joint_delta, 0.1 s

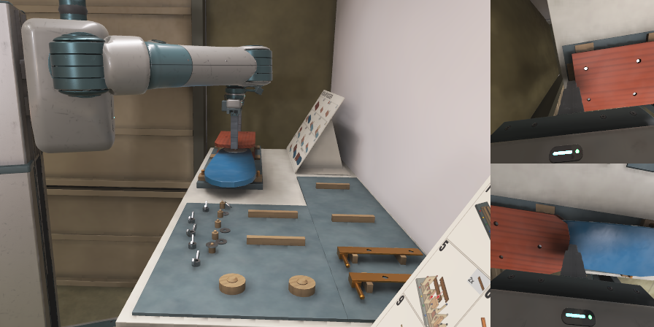R joints 91 -14 -93 71 -88 87 -74, 541 229 77, -1 -1 -100, -36 -93 2, 0. L joints 103 57 -114 76 99 -79 -4, 656 527 77, 0 1 -100, -36 -93 -1, 0. Torso joints 642. Base. Camera 110 -1104 360, 33 91 -24, 94 -33 2

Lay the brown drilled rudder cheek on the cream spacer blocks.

R486499491499486482501500 L483497497498505519498500 B500500500
